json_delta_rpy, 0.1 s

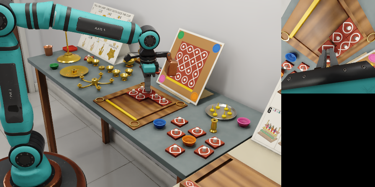R 566 -196 84, 0 0 -100, 38 92 0, 12. Camera -83 -1249 703, 45 76 -46, 86 -51 0

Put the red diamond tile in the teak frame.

{"arm": {"position": {"x": 0.3, "y": -0.3, "z": -6.5}, "grip": 0.00}}
